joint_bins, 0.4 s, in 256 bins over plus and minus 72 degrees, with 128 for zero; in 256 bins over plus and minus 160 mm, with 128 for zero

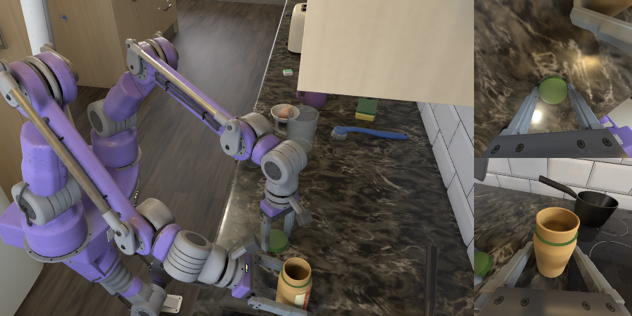R joints 22 13 129 54 37 118, 555 -299 48, 86 16 -49, 18 -98 0, 80. L joints -32 36 95 -5 83 169, 499 -150 15, 0 0 -100, -69 -73 0, 57. Torso joints 274. Camera 516 -715 724, -15 76 -64, 98 19 0

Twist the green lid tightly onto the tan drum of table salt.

128 128 128 128 128 128 168 128 128 128 128 128 128 149 128
